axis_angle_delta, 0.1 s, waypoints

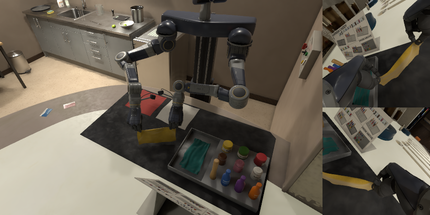R 551 -198 136, -1 9 -100, 97 26 1, 0, tips 15 38 123, 17 53 124, 7 45 63, -10 43 56, -22 42 51. L 472 -40 137, 4 -9 -100, -97 -23 -2, 0, tips 13 -37 124, 17 -51 124, 7 -45 63, -10 -43 56, -22 -42 51. Base. Camera 1193 233 989, -67 -31 -67, -38 92 -4

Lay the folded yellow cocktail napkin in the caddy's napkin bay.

right position: 1.0 1.4 0.2; rotation: -0.12 -0.07 0.99 5.0; thumb: 0.0 0.6 -0.2; index: 0.0 -0.4 -0.1; middle: 0.0 0.0 0.0; ring: 0.0 0.0 0.0; little: 0.0 0.0 0.0
left position: -0.9 0.2 0.1; rotation: 0.20 0.07 0.98 5.2; thumb: 0.3 -0.6 -0.2; index: 0.1 0.4 -0.1; middle: 0.0 0.0 0.0; ring: 0.0 0.0 0.0; little: 0.1 0.0 0.1
base: 0.0 0.0 0.0
